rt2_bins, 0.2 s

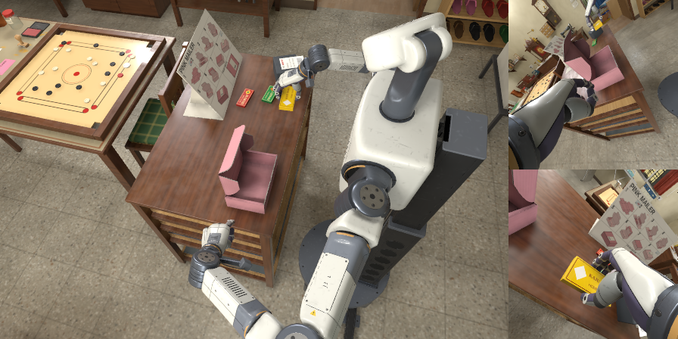R 416 -323 964, 0 -1 -100, 99 17 0, 53, tips 15 12 124, 21 80 125, 4 80 125, -13 80 122, -27 77 109. L 407 323 966, 3 -17 -98, -29 94 -17, 0, tips 33 -78 95, 29 -110 122, 5 -40 64, -10 -37 59, -22 -38 54. Base. Camera 132 616 1965, 24 -48 -84, -93 -36 -7

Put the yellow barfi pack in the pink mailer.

0 123 166 126 128 130 126 153 128 128 128 128 128 128 128 128 128 128 128 128 128 128 128 128 128 128 128 128 128 255 128 128 128 128 128 128 128 128 128 128 128 128 128 128 128 128 128 128
